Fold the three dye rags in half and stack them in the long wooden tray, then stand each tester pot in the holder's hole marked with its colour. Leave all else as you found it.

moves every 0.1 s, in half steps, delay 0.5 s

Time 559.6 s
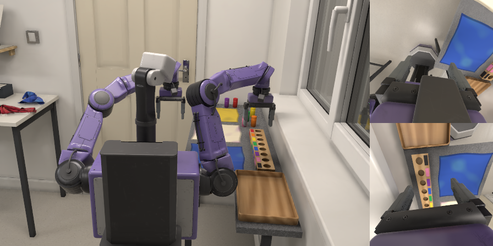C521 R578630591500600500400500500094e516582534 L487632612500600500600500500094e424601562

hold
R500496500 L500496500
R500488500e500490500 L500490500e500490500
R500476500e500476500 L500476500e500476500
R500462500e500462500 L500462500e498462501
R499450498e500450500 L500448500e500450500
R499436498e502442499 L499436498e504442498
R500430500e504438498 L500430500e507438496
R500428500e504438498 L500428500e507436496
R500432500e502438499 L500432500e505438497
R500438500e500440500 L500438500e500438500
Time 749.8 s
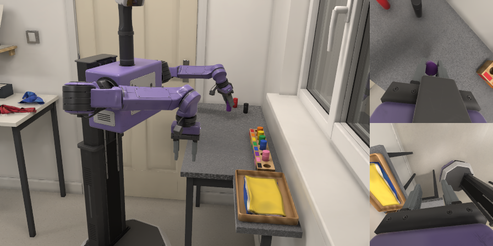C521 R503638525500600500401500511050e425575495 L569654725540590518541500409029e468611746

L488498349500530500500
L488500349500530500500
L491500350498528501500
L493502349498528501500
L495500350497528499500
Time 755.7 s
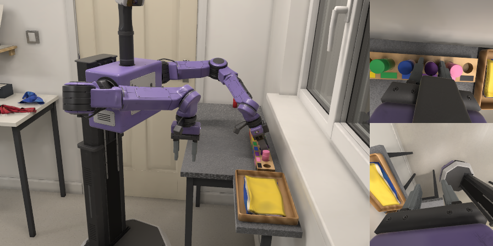C521 R503638525500600500401500511050e425575495 L595667606543590491479500402039e543592686

L460436556501492502500
L460448593501484502500
L467466627501478502500
L472476645501474502500
L479482653501472502500e444508622
L482484655501472502500
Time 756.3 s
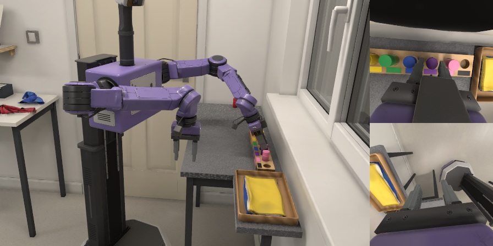C521 R503638525500600500401500511050e425575495 L590658610544590492481500402039e542587690

L487486655500470500500
L491488658500470500500
L493490659500470500500
L495492658501470502500
L495494658501470502500
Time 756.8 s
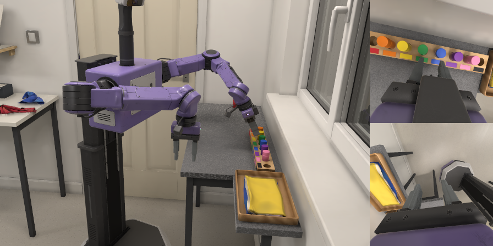C521 R503638525500600500401500511050e425575495 L586654633544590498495500400039e533586712

L497496657501470502500
L498496659503470501500
L500498659503470501500
L499500660503470501500
L500502659502470499500
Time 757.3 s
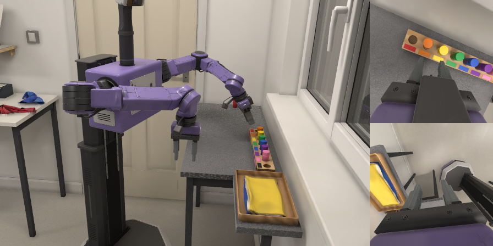C521 R503638525500600500401500511050e425575495 L585651665543590506515499401039e518592731

L499504660500470500500
L499506660500470500500
L499506660501470502500
L498508659503470501500
L500506658503470501500
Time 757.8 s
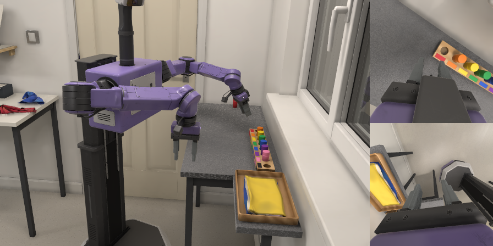C521 R503638525500600500401500511050e425575495 L585651694541590514533500406039e501601741

L500508658502470499500
L500506658502470499500
L497508657500470500500
L497508657500470500500
L499508656500470500500
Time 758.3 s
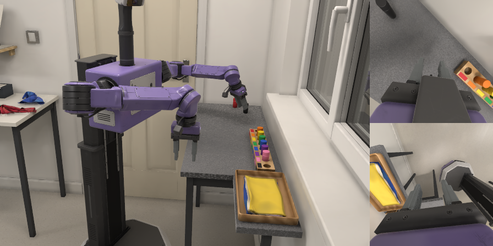C521 R503638525500600500401500511050e425575495 L585652720538590521549500413039e488608745

L499510656502470499500
L499508656503472501500
L499510656502472499500
L499510653502472499500
L499510644502472499500
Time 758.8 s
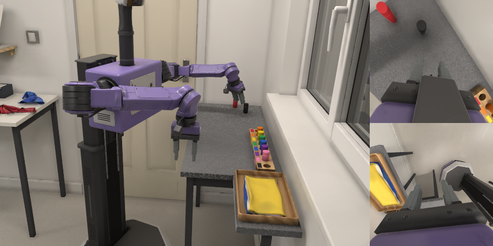C521 R503638525500600500401500511050e425575495 L585653749533590527564499423039e483610745

L499508628502476499500
L500506600502480499500
L500502571502486499500
L502500542
hold
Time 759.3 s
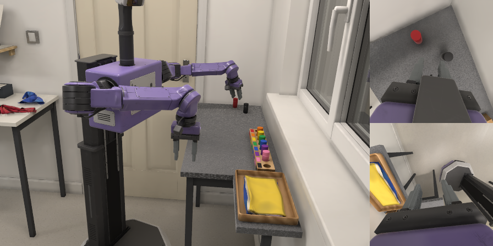C521 R503638525500600500401500511050e425575495 L584656780527590534578500438039e486609745

hold
hold
hold
L500500500
L500500500500500500507
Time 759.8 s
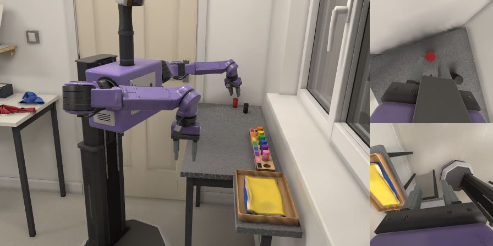C521 R503638525500600500401500511050e425575495 L584656791525590536583500444039e491607744

L500504500
L501508502
L501516506
L502522508
L504530511
L505536513
L506540515
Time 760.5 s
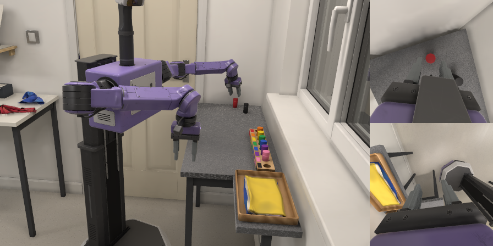C521 R503638525500600500401500511050e425575495 L585657792525590536583500444046e492607744

L508542514
L509540513
L508534514
L507526512
L505516509500500500500
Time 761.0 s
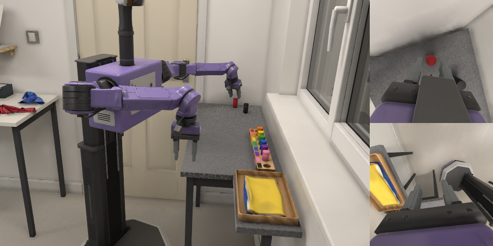C521 R503638525500600500401500511050e425575495 L585662793525590536583500444046e494607743

hold
L501504502
hold
hold
hold
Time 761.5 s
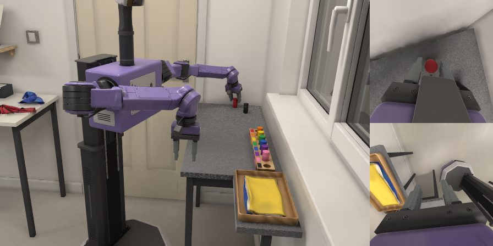C521 R503638525500600500401500511050e425575495 L587668796525590536583500444046e498606742

L500500500500500500496
hold
L500500500500500500496
hold
L500500500500500500496
hold
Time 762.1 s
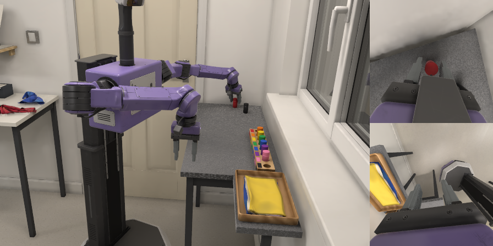C521 R503638525500600500401500511050e425575495 L587669796524590536583500444046e498606742

L500500500500500500496
hold
L500500500500500500496
hold
L500500500500500500496
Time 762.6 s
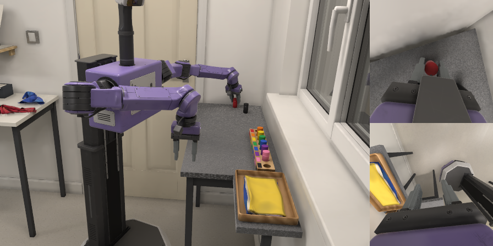C521 R503638525500600500401500511050e425575495 L587669796524590536583500444035e498606742

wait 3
L497490495
L494478489500502500500
L489456476500506500500
L484436459500512500500
L480432429500520500500
L480436401500528500500
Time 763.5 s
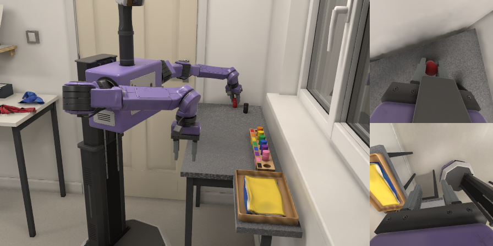C521 R503638525500600500401500511050e425575495 L587669796524590536583500444029e498606742

L482452375500532500500
L486466362500536500500
L490478353500538500500
L493484349500540500500
L496488347498542501500
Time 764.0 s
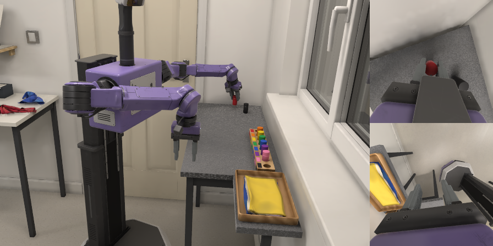C521 R503638525500600500401500511050e425575495 L585661789527590534579500439029e489608744

L500488345498544501500
L502490346498548501500
L504490345498550501500
L507492346498550501500
L509494345498550501500
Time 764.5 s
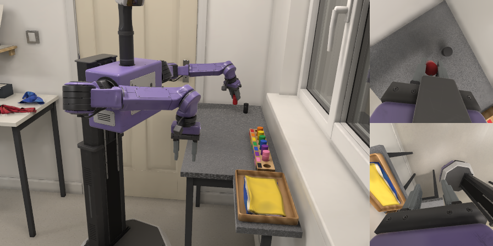C521 R503638525500600500401500511050e425575495 L583655762535590527561500421029e480610746

L511496346498548501500
L516498345500548500500
L521502347500544500500
L524504348500542500500
L532508350498536501500
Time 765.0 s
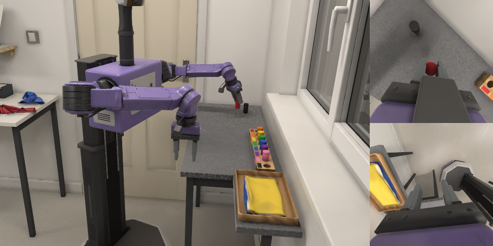C521 R503638525500600500401500511050e425575495 L584653734541590515535500406029e480609746

L538512354498530501500
L550518361498522501500
L556522369
L561524382499508498500
L561524398
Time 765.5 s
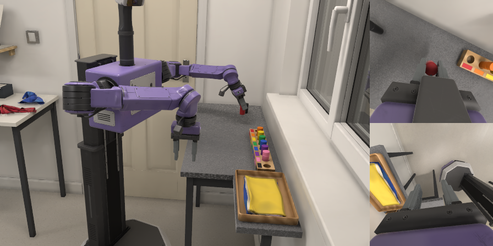C521 R503638525500600500401500511050e425575495 L587653708544590505509501400029e490606744

L549526427
L535528456
L518522479
hold
hold
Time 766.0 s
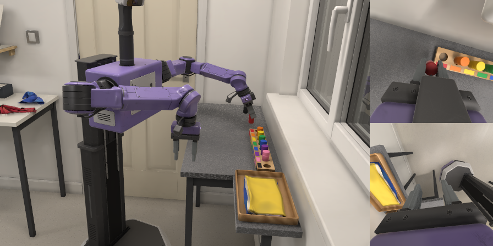C521 R503638525500600500401500511050e425575495 L596656684543590499497500400029e510596736

hold
hold
hold
L500502500
L498504501
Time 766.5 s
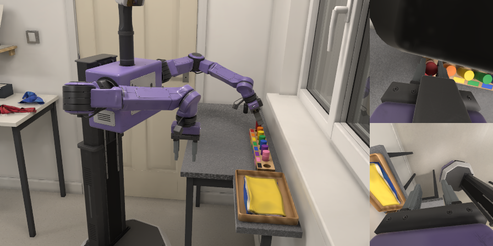C521 R503638525500600500401500511050e425575495 L602660676544590498497500400029e517593732

L498506501
L498508501
L498510501
L500510500
L500512500
L500512500
L500512500
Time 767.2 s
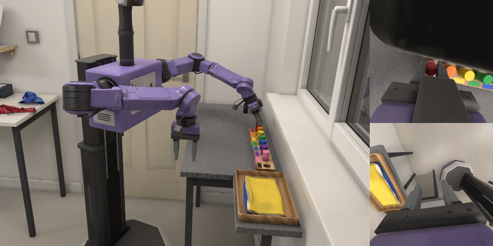C521 R503638525500600500401500511050e425575495 L602661676544590498497500400029e517594732

L500512500
L500514500
L498514501
L498514501
L498512501
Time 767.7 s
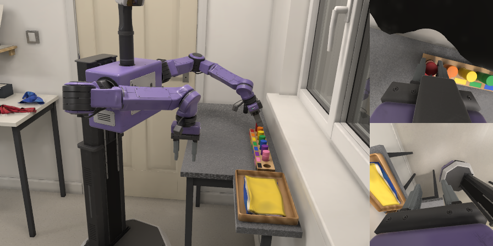C521 R503638525500600500401500511050e425575495 L602663676544590499497500400029e517594731

L500512500
L500512500
L500512500
L500510500
L500510500
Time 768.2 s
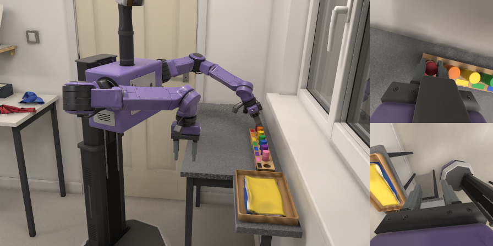C521 R503638525500600500401500511050e425575495 L602666676544590499497500400029e517594731

L500500500
hold
hold
hold
hold
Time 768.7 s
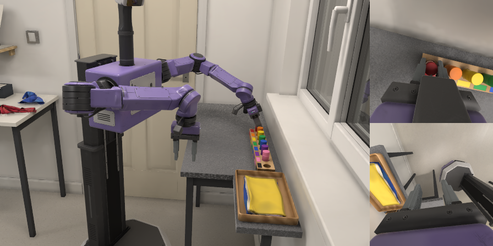C521 R503638525500600500401500511050e425575495 L602667676545590499497500400029e518594731

hold
L500500500500500500510
hold
hold
hold
hold
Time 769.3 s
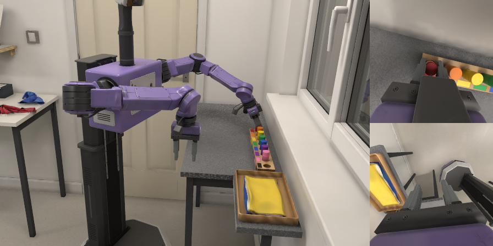C521 R503638525500600500401500511050e425575495 L602667676544590499497500400029e518594731

hold
L496490500
L489478501
L475452504
L462434514500498500500
L450432546501488502500
L444440581501478502500
L447456616501468502500
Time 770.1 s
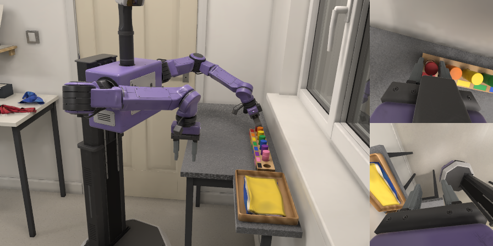C521 R503638525500600500401500511050e425575495 L601666676544590499497500400039e517594731

L454468637500462500500
L461476649500458500500
L468482654500456500500
L476486657501456502500
L483492657501454502500
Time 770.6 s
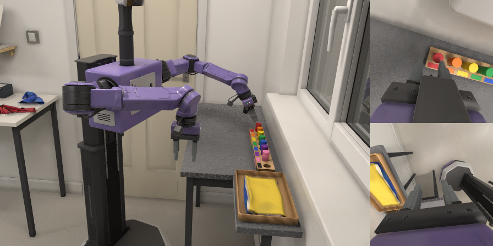C521 R503638525500600500401500511050e425575495 L593655685544590502505500400039e506599739

L492496660501454502500
L500502659501454502500
L509506659503454501500
L517510657503454501500
L527514654502454499500
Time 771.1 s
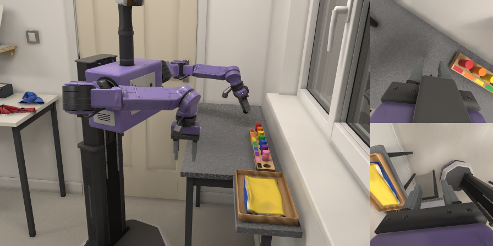C521 R503638525500600500401500511050e425575495 L587651715541590514533499406039e490607744

L534516650502456499500
L537520639502458499500
L539520622502464499500
L532518596502472499500
L526512568502480499500
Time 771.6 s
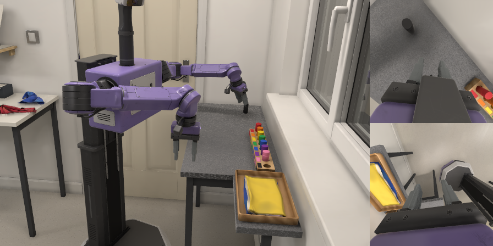C521 R503638525500600500401500511050e425575495 L590653744535590526559500419039e488608745

L517506539502488499500
L509502520
hold
hold
L500500500
